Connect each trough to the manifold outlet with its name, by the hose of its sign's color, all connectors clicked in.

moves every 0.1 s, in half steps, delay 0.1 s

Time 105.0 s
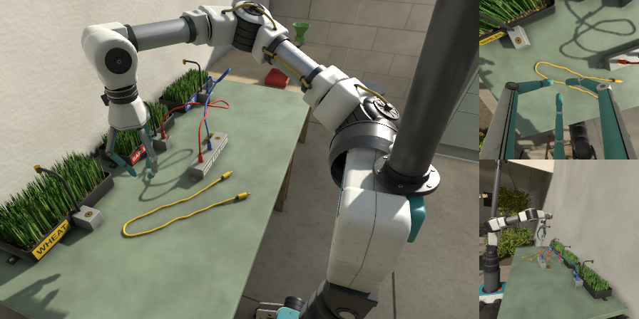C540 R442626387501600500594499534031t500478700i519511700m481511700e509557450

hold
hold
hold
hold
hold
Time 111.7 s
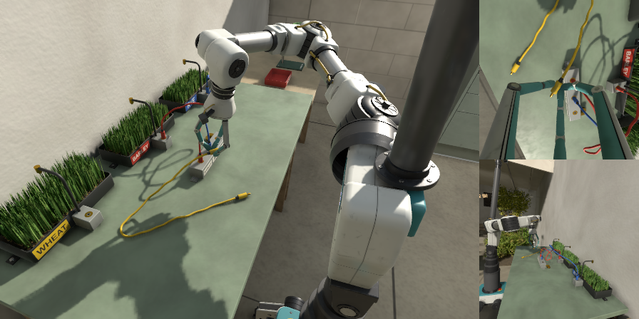C540 R481636424481597511451480585008t500484699i504506697m496506696e556575480

R393468419510536540500
R386482415507536543500
R386490415504534544500
R387492414503534545500
R388494412502534547500e383478418
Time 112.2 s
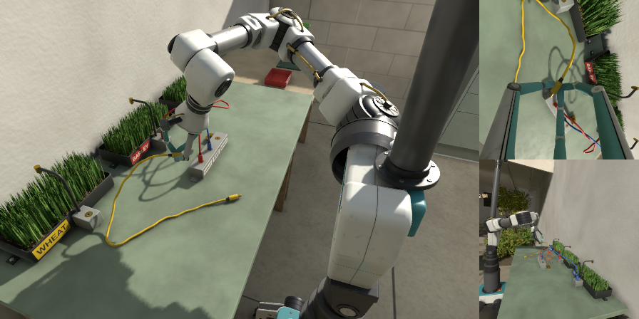C540 R456630409459587525483465592008t500484699i504506697m496506696e531564469

R388494412500532548500e388484412
R388494409498530551500e392492405
R390494411495528551500e397502402
R390496411495528551500
R390502413493526553500
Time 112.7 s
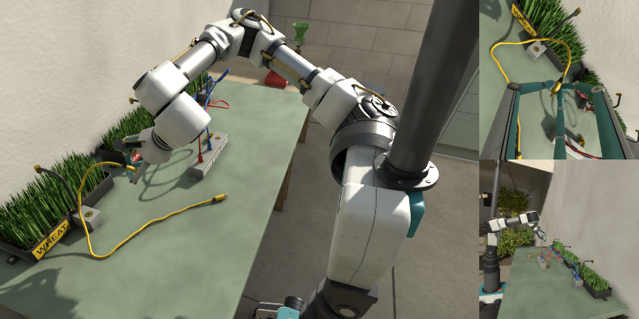C540 R430627392438570537517466593008t500484699i504506697m496506696e506561449

R387520422493524553500
R393540437492522554500
R410564460492518549500e443560426
R428578485493514544500e458550439
R448580502494508534500e472542456
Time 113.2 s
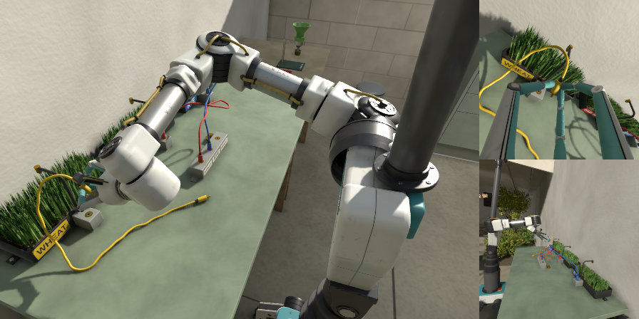C540 R407633379424547546542482589008t500484699i504506697m496506696e488568427

R464572511496504523500e483526471
R477556511497502513500e489512477
R484540510e493504486
R490522505e495504488
hold
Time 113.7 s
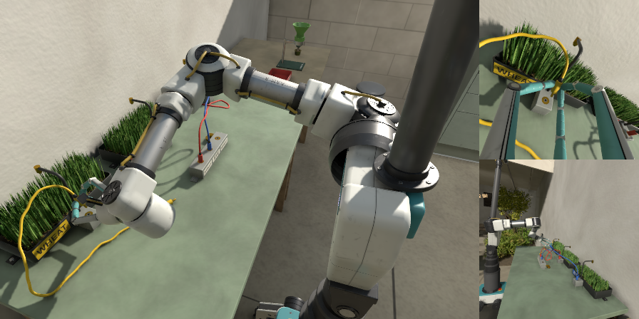C540 R400646381420537547547490588008t500484699i504506697m496507696e484573420

hold
R501498499
hold
hold
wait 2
R501506496499502501500
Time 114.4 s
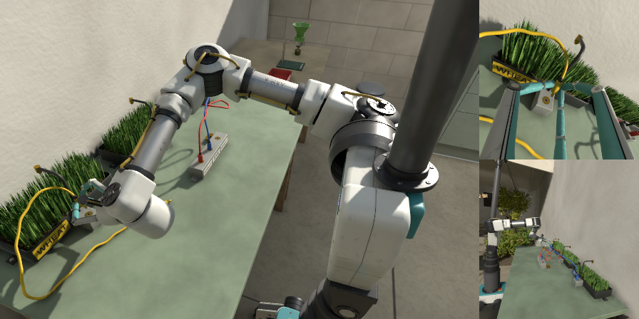C540 R399647381420537547547490588008t500484699i504506697m496507696e484573419

R502516494496502502500t500524491i480485489m519484489
R504522493495502503500t500525491i478484488m520483489
R504522493495502503500
R500522497
R496520502
